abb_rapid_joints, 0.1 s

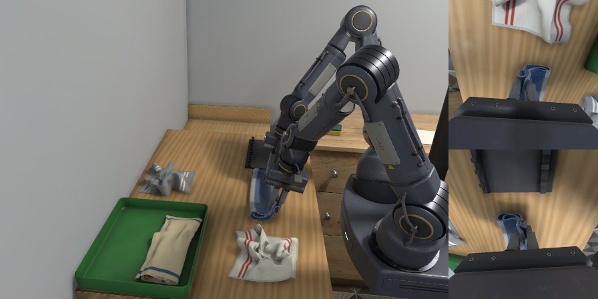R joints 3 19 4 128 -33 23 -66, 393 -184 39, 23 15 -96, -97 -4 -24, 12. L joints -30 37 9 118 -52 39 -8, 380 13 39, 23 1 -97, 97 4 23, 10. Torso joints 485. Base. Camera 418 987 706, 10 -88 -46, -99 -13 2
T_ROB_R: MoveAbsJ [2.8,18.8,4.3,127.8,-32.5,23.4,-66.0], vmax, fine, tool0;
T_ROB_R: g_MoveTo 12.4;
T_ROB_L: MoveAbsJ [-29.7,36.5,8.8,118.3,-51.8,39.4,-8.1], vmax, fine, tool0;
T_ROB_L: g_MoveTo 10.5;
Set_torso [485.0];
Set_base [0.0,0.0,0.0];

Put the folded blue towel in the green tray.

T_ROB_R: MoveAbsJ [3.1,16.3,6.5,125.8,-29.9,27.4,-67.7], vmax, fine, tool0;
T_ROB_R: g_MoveTo 8.6;
T_ROB_L: MoveAbsJ [-28.6,33.8,10.3,116.8,-49.6,42.1,-11.7], vmax, fine, tool0;
T_ROB_L: g_MoveTo 7.5;
Set_base [0.0,-0.2,0.0];
